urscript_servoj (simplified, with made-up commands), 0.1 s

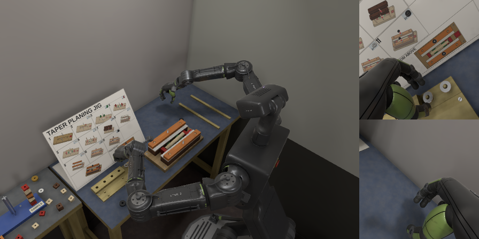R joints 109 45 -119 86 77 -48 49, 619 -271 137, 0 0 -100, 100 -1 0, 41, tips 15 19 124, 24 75 125, 6 74 126, -10 40 66, -21 39 59. L joints 78 44 -87 97 52 -60 53, 572 173 52, 0 0 -100, -99 16 0, 33, tips 15 -22 125, 23 -71 126, 6 -71 125, -10 -40 66, -22 -39 60. Torso joints 429. Base. Camera -57 835 1204, 34 -64 -68, -85 -52 7
right: servoj([1.9107, 0.7920, -2.0793, 1.4952, 1.3430, -0.8421, 0.8555])
right: rq_move(147)
right: set_thumb([0.015, 0.019, 0.124])
right: set_index([0.024, 0.075, 0.125])
right: set_middle([0.006, 0.074, 0.126])
right: set_ring([-0.010, 0.040, 0.066])
right: set_little([-0.021, 0.039, 0.059])
left: servoj([1.3574, 0.7674, -1.5261, 1.6852, 0.9046, -1.0436, 0.9171])
left: rq_move(167)
left: set_thumb([0.015, -0.022, 0.125])
left: set_index([0.023, -0.071, 0.126])
left: set_middle([0.006, -0.071, 0.125])
left: set_ring([-0.010, -0.040, 0.066])
left: set_little([-0.022, -0.039, 0.060])
set_torso([0.429])
set_base([0.000, 0.000, 0.0000])

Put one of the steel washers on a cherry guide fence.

right: rq_move(146)
right: set_index([0.023, 0.075, 0.126])
right: set_middle([0.006, 0.075, 0.126])
right: set_ring([-0.010, 0.041, 0.066])
left: servoj([1.3171, 0.7625, -1.5333, 1.6715, 0.8637, -1.0122, 0.9317])
left: rq_move(189)
left: set_thumb([0.015, -0.026, 0.125])
left: set_index([0.023, -0.064, 0.126])
left: set_middle([0.006, -0.066, 0.125])
left: set_ring([-0.010, -0.040, 0.065])
left: set_little([-0.021, -0.039, 0.060])
set_base([0.000, 0.000, 0.0004])
